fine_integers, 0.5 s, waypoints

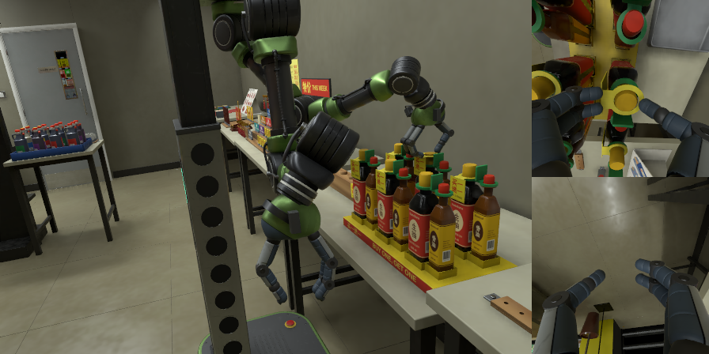R -40 -641 196, -3 -21 -98, 99 -17 1, 42, tips 0 -30 145, 12 29 147, -12 29 146. L 478 -274 257, 3 3 -100, 100 -2 3, 44, tips 0 32 130, 12 -30 130, -12 -29 131. Base. Camera -192 -1118 536, 23 93 -29, 96 -27 -10
-4014,-64072,19630,22816,19284,-2340,4156,0,-2998,14503,1151,2879,14667,-1152,2858,14638,47761,-27440,25679,22365,22016,680,4413,0,3178,12963,1152,-2956,13050,-1151,-2933,13072,0,0,0

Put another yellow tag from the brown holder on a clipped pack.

-4003,-64076,19625,22821,19290,-2336,4183,0,-2946,14508,1151,2888,14661,-1151,2851,14624,47813,-27426,23345,22240,22076,775,2918,0,2826,12862,1151,-2862,13061,-1151,-2530,12916,3,-6,-1
